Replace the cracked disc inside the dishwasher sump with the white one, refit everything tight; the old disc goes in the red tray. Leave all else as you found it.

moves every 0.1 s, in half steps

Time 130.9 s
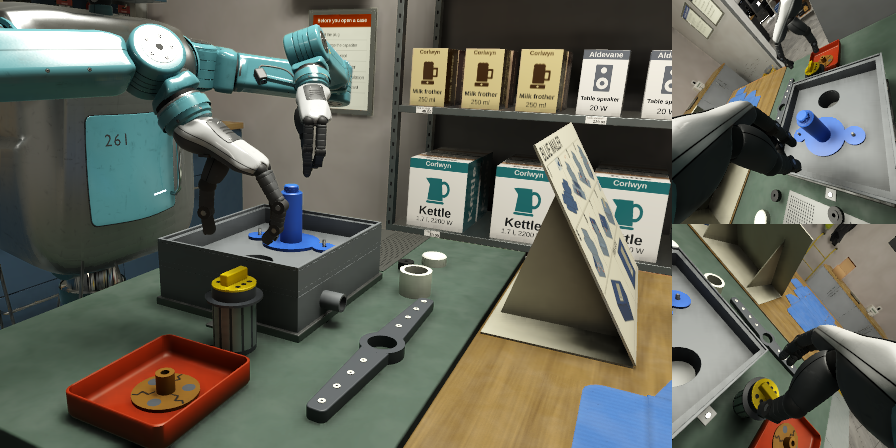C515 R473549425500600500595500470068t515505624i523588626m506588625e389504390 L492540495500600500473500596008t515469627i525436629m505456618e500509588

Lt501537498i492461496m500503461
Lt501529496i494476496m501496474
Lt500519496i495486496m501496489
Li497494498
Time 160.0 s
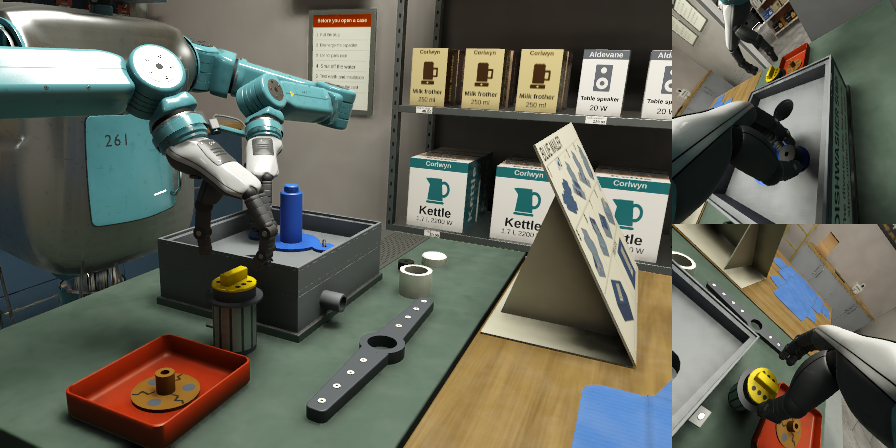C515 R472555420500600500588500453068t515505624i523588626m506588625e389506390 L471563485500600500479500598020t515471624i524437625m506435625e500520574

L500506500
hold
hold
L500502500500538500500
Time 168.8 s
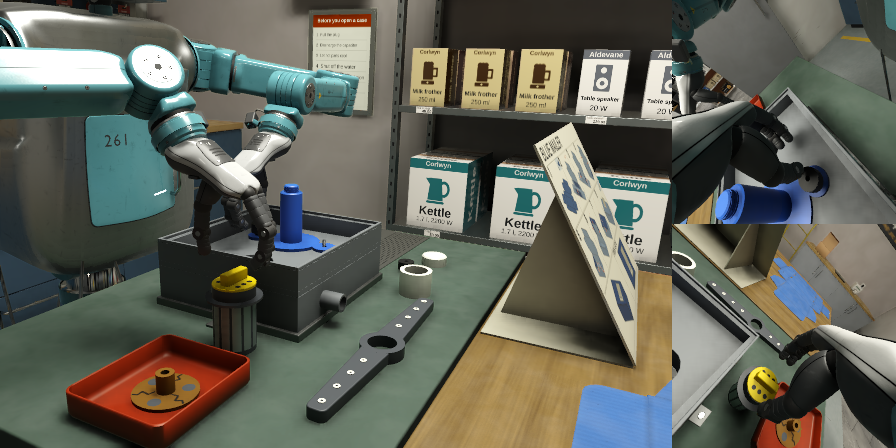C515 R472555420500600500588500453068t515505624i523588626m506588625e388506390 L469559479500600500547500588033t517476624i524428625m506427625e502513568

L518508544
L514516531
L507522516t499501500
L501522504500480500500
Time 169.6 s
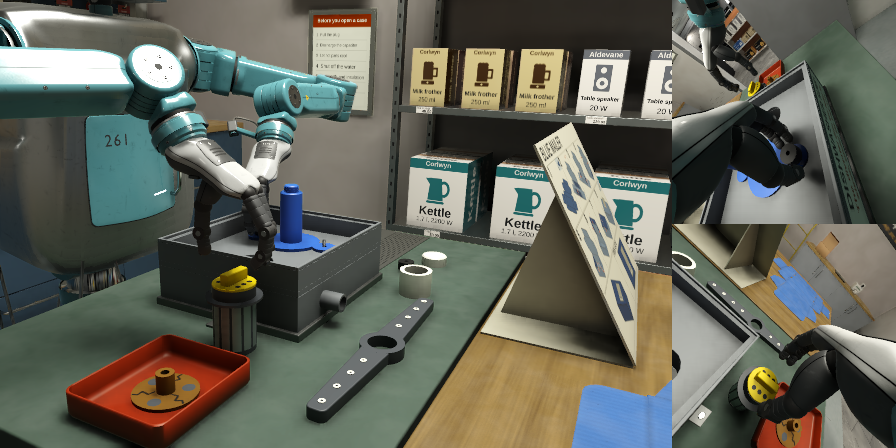C515 R472555420500600500588500453068t515505624i523588626m506588625e388506390 L472564486500600501499499600036t515479625i524428625m506427625e501517576

L500498497497454500500
Lt500494500i500506500m500504500
Lt500495500i500506500m500504500
Lt500500499i500506500m500504501
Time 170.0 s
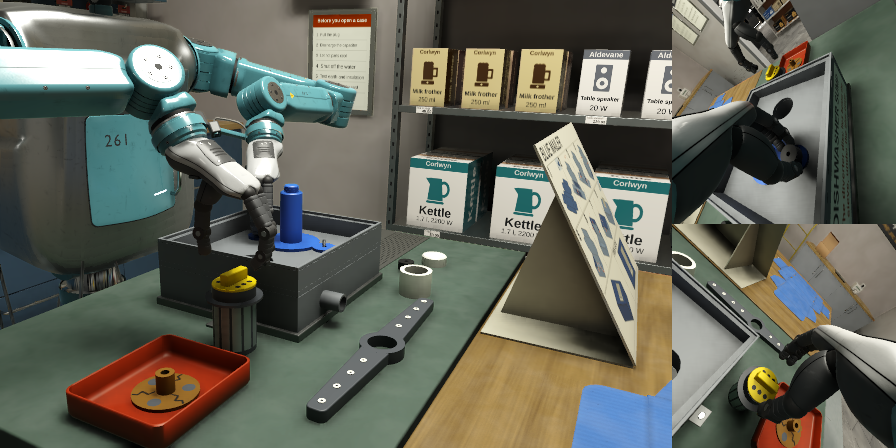C515 R472555420500600500588500453068t515505624i523588626m506588625e388506390 L472563485500600500479500598025t515473625i524435626m506432625e501519574

L501502499i500501499m500504500
Li500500499m500505500
Lm500506500
Lt500497500i500502500m500501500
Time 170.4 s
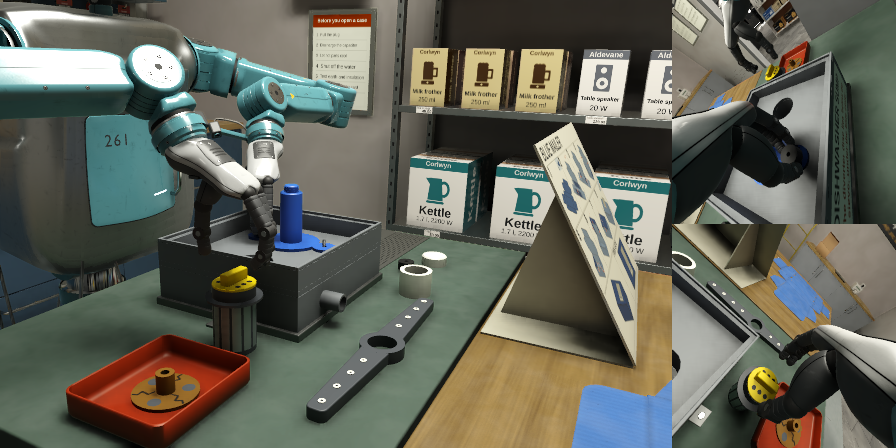C515 R472555420500600500588500453068t515505624i523588626m506588625e388506390 L472564485500600500479500598024t515475624i524435625m506437626e501519574

L500500500500504500500t501485497i499507499m500506497
L499500501500530500500t502475492i498512496m499511494
L499500501500560500500t502472490i498513495m499513493
L500500500501578501500t501480494i498510497m500510496
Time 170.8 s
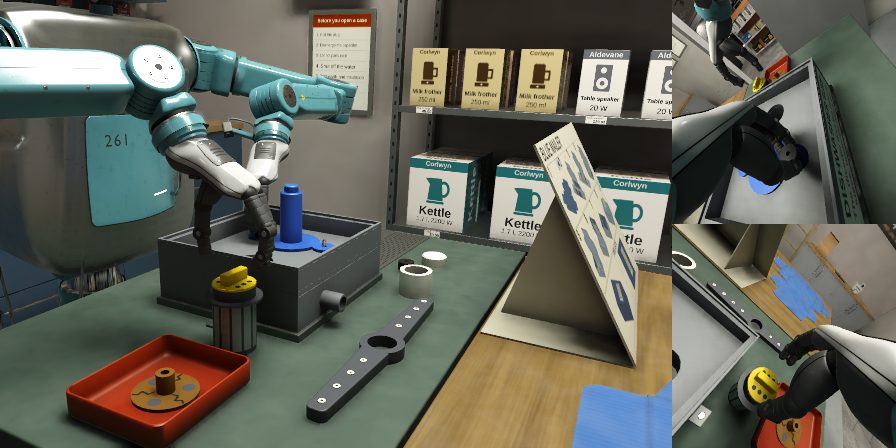C515 R472555420500600500589500453068t515505624i523588626m506588625e388506390 L472564485500600500507500600019t518471624i524437625m505438625e501517576

L500500500501584501500t499483495i498509497m500508497
L500500500500584500500
L499500501499584501500t496483495m500507497
L499500501499584501500t496481493i499512496m501508496
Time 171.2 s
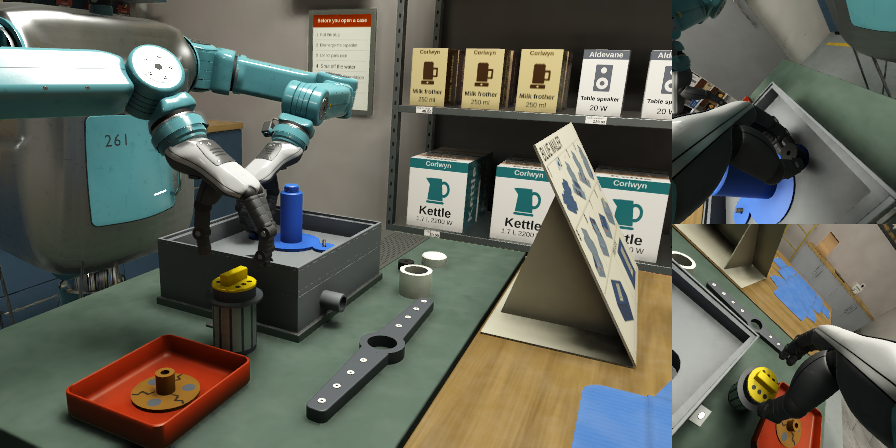C515 R472555420500600500588500453068t515505624i523588626m506588625e388506390 L472564485500600500561500579019t520471624i523436625m505438625e502514574

L497500500500586500500t495478493i499513496m501509496
L497500500500586500500t495476491i498515495m500511495e497502435
L497498503500582500500
L497498503500556500500m500510495
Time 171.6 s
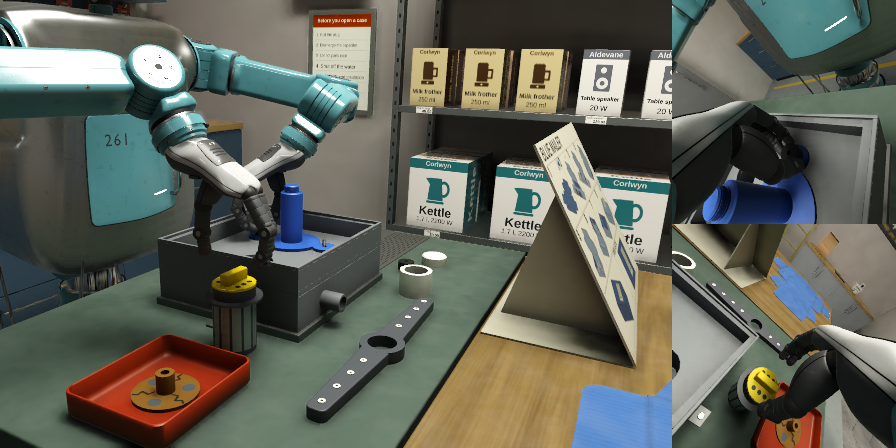C515 R472555420500600500588500453068t515505624i523588626m506588625e388506390 L472564485500600500594500534018t519471624i523436625m505439625e501515562

Lt495476491
hold
hold
Lt494476491
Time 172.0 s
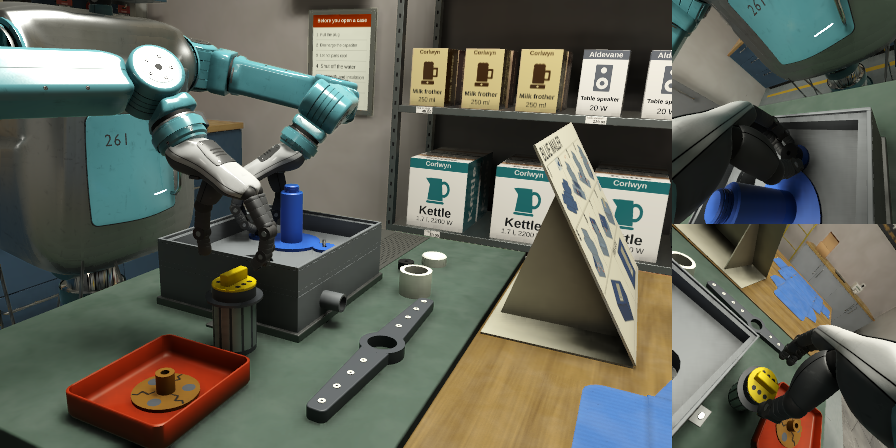C515 R472555420500600500589500453068t515505624i523588626m506588625e388506390 L472564485499600500595501530018t519471624i523436625m505439625e501516559

Lt496486496i499508498m500506498
Lt500499500i500501500m500501500
L499496501t500501500i500499500m500499500
L499496501t500501500i500499500m500498500
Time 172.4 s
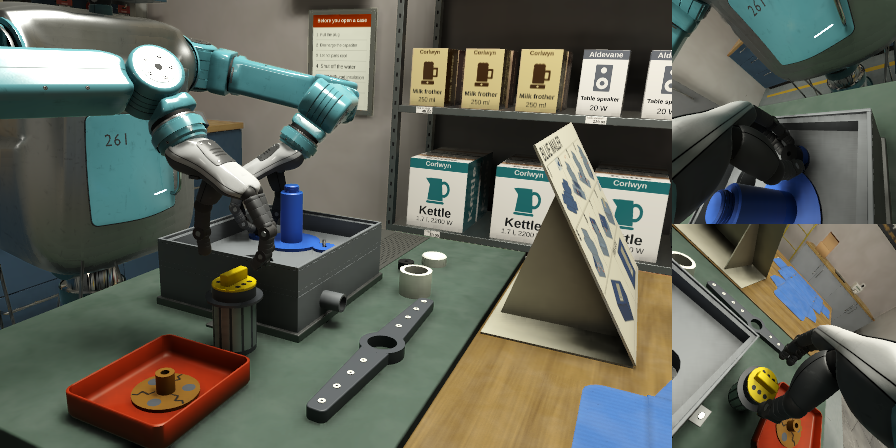C515 R472555420500600500588500453068t515505624i523588626m506588625e388506390 L472563485499600500595500530022t519473624i523435625m505437625e501515559

Lt500501500i500498500m500498500
Lt500502500i500497500m500498500
L500500500499480499500t499506500i500493500m500491500
L501500501500438497500t498506500m501492500
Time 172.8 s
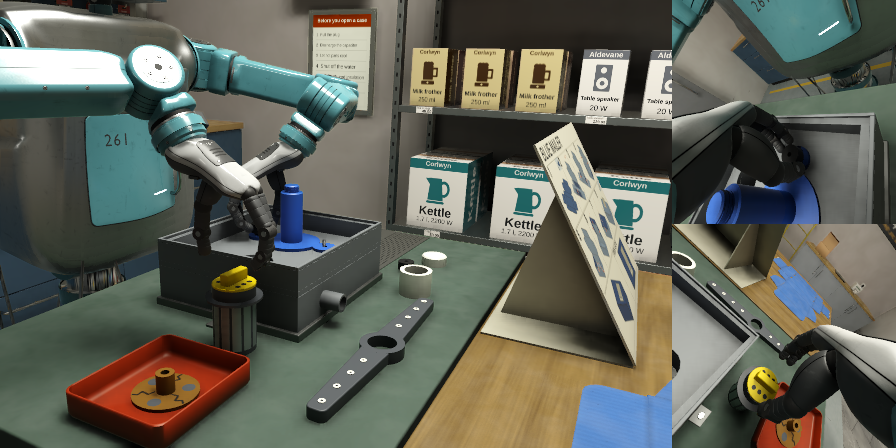C515 R472555420500600500588500453068t515505624i523588626m506588625e388506390 L472563485500600500592500539032t518477624i523430625m505431625e501515560

L501500501500404500500t497504500
L501500501499398501500t498501500e504482572
L500500500499408501500t498495500i500503500m501503500
L499500499499442501500t499494500i500505500m500505500
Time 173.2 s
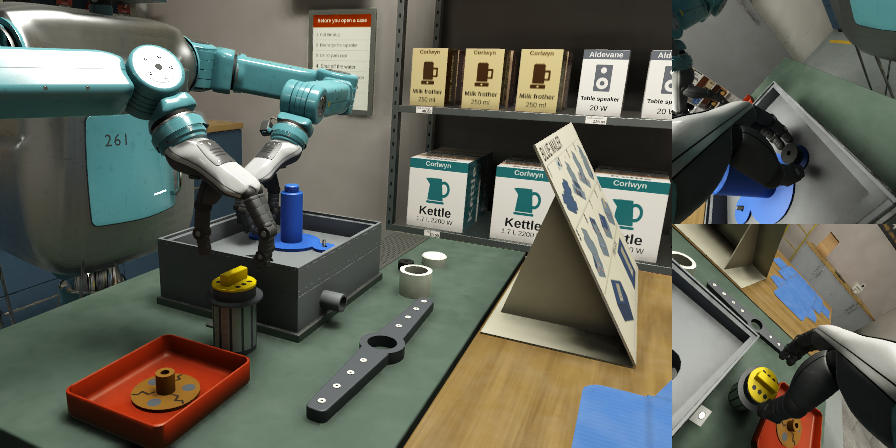C515 R472555420500600500589500453068t515505624i523588626m506588625e388506390 L472563485501600500548500588033t515477624i523429625m506429625e502512574

Lt499494500i500505500m500505500
L500502500t500495500i500505500m500505500
Lt500496500i500505500m500505500
Lt500501500i500505500m500505500
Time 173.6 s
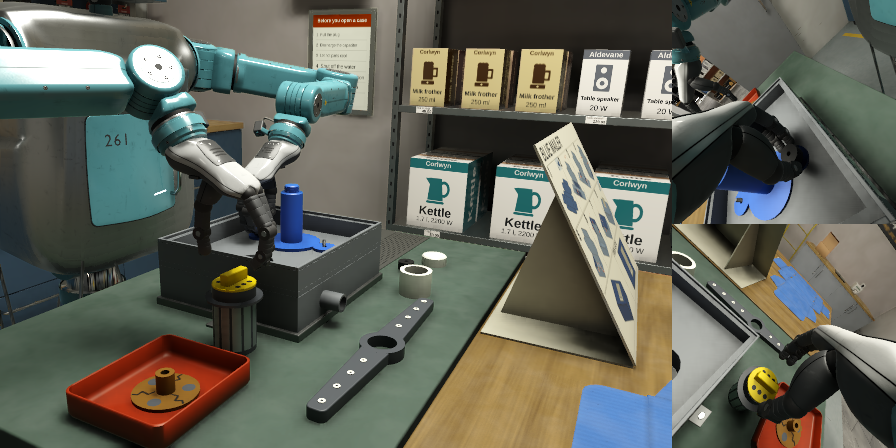C515 R472555420500600500588500453068t515505624i523588626m506588625e388506390 L472563485500600500544500590023t515473625i524435626m506436626e502512575

Li500501500m500503500
Lt501488497i499505498m500504498
Lt502476493i499510497m500508496
L500500500500498500500t503470489i498514495m499512494
L500500500
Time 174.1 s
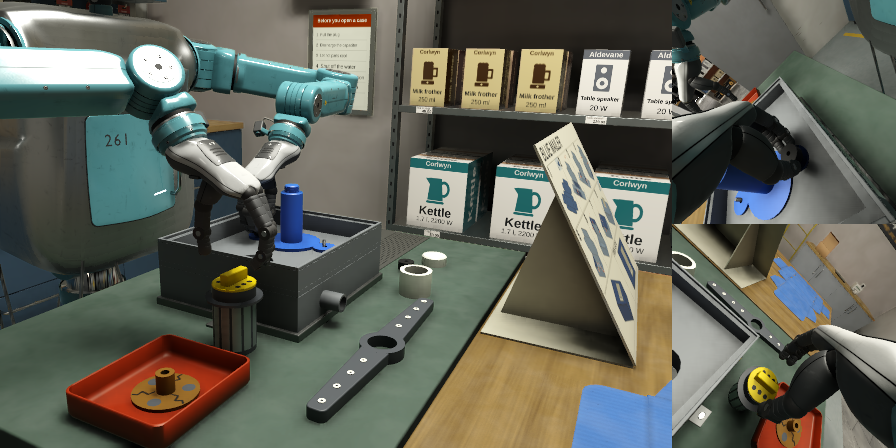C515 R472555420500600500589500453068t515505624i523588626m506588625e388506390 L472564485500600500544500590019t515471624i524436625m506437625e502512575

Li498514495m499513494
hold
L499500499500516500500
L499500499500546500500
L499500499500568500500
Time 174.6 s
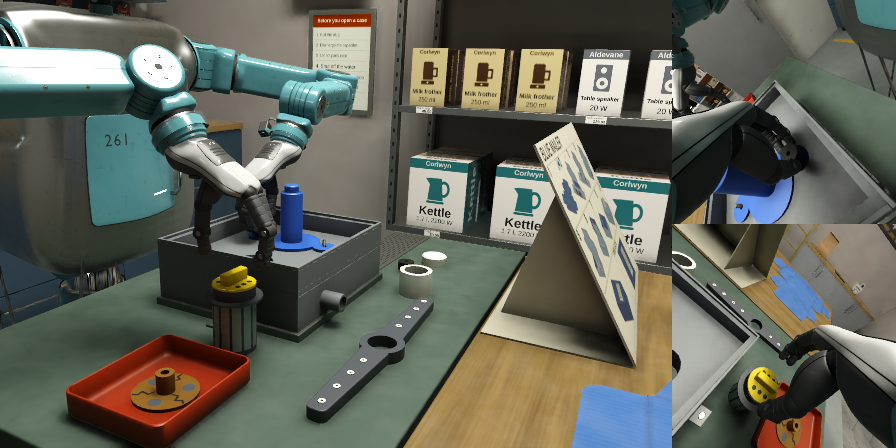C515 R472555420500600500588500453068t515505624i523588626m506588625e388506390 L472564485500600500556500583018t516470624i525436625m505437625e502513574

L499500499500576500500
L497500500500578500500
L496500501501578501500t496473490i497515495m501510496
L497498503501562501500e496498448
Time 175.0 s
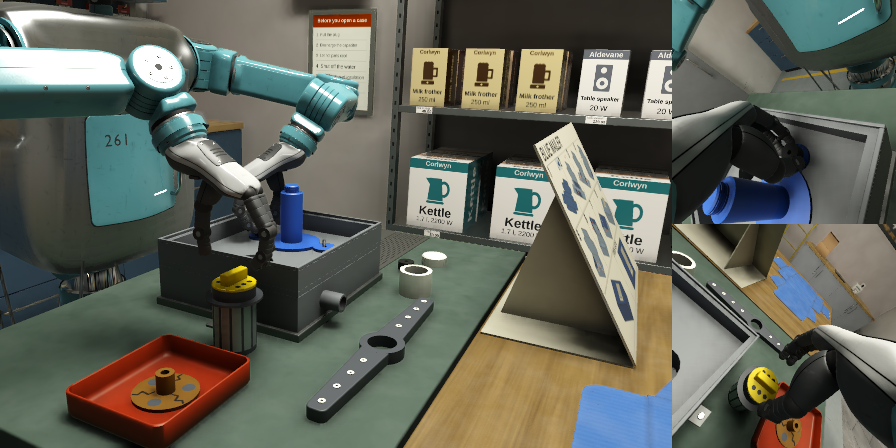C515 R472555420500600500588500453068t515505624i523588626m506588625e388506390 L472564485500600499590500543017t522470624i524435625m505439624e501515563

L497498503500534500500
L499500501500492500500t492473490i498516495
hold
Lt490473490
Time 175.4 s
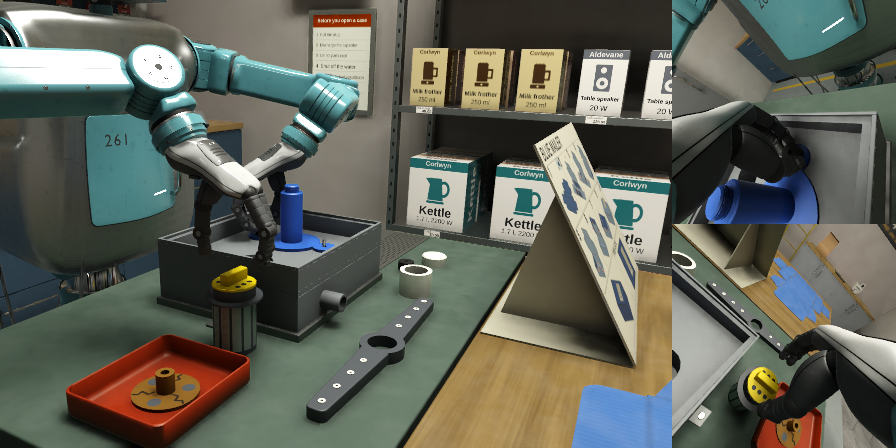C515 R472555420500600500589500453068t515505624i523588626m506588625e388506390 L472563485499600499593501538017t522470624i524435625m505439625e501515561

hold
hold
L499500501501500499500t494481494i498511497m500507497
L499498501t498494498i500503499m500502499
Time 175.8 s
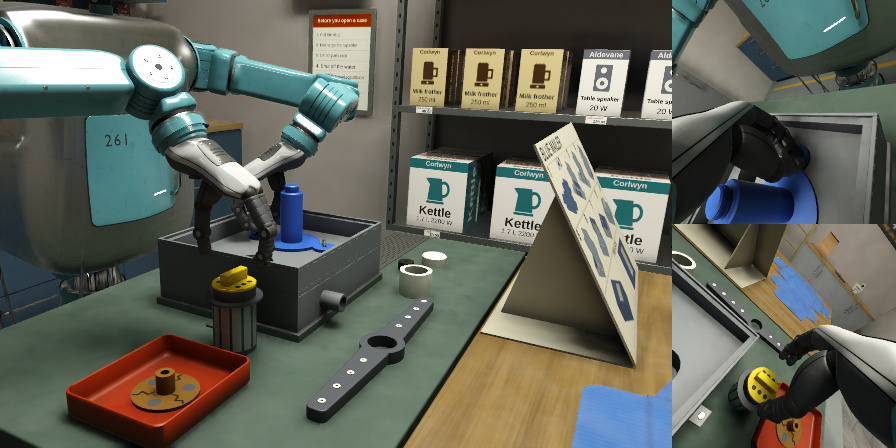C515 R472555420500600500588500453068t515505624i523588626m506588625e388506390 L472563485500600499592501538018t522470624i524435626m505439625e501515561

Lt500501500i500499500m500499500
Lt500501500i500499500m500498500
L499498501t499502500i500498500m500498500
L497498503t499502500i500498500m500498500
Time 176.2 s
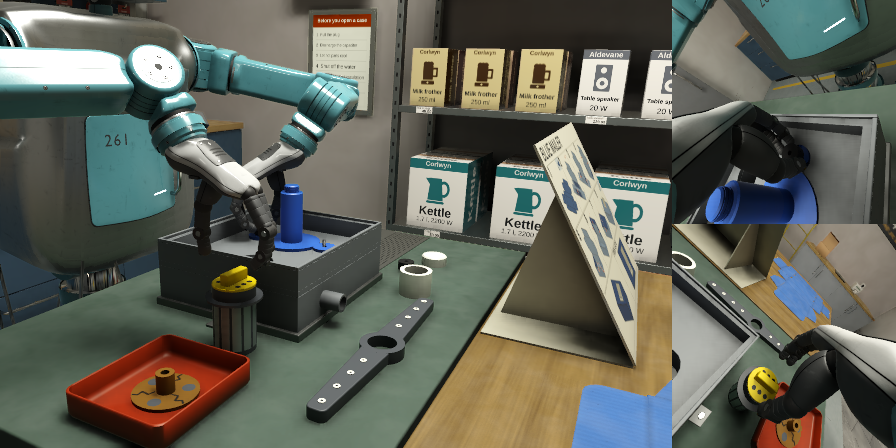C515 R472555420500600500588500453068t515505624i523588626m506588625e388506390 L472563485500600500592500538023t522473625i524433626m505437625e501515561

L500486503t498506500i500494500m500493500
L501470501t496507500m501489500
L501448501500498500500t495505500m501492500
L503432500500492500500t496502500m501497500
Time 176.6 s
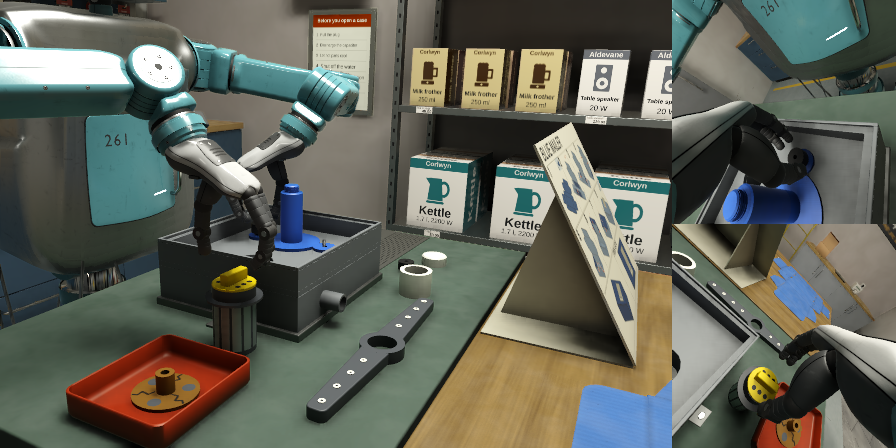C515 R472555420500600500588500453068t515505624i523588626m506588625e388506390 L472557485500600500592500538037t518479625i524428626m506427625e502512562

L513422501500482500500t497500500
L524420504500470500500
L541430507500464500500
L555446510500462500500
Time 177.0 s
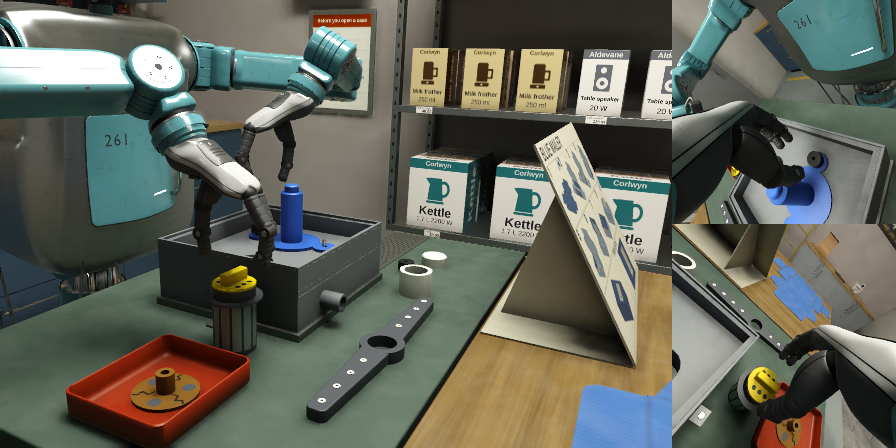C515 R472555420500600500589500453068t515505624i523588626m506588625e388506390 L477542486500600500584500555037t515479625i524427626m506427625e503504566

L571466512501462501500
L583482513500462500500e500484537
L593500515500462500500e498490535
L598514516500462500500
